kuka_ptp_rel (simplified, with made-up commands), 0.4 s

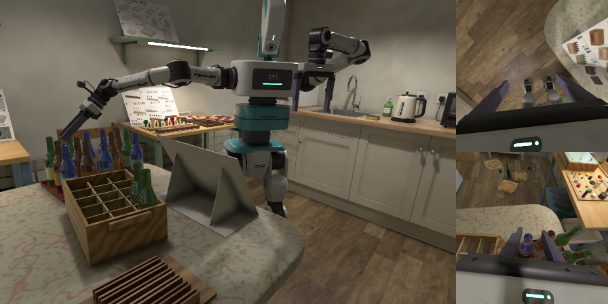R joints 96 40 101 79 124 51 -67, 213 -894 990, 23 -66 -71, -95 -32 -1, 52. L joints 116 17 -94 87 -65 95 -109, 439 37 1128, 0 0 -100, 0 -100 0, 128. Torso joints 398. Base. Camera 1362 -559 1250, -92 27 -28, 27 96 4

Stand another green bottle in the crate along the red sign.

R: PTP_REL {A1 -3.48, A2 8.39, A3 -0.24, A4 -14.03, A5 -14.19, A6 -9.38, A7 26.86}
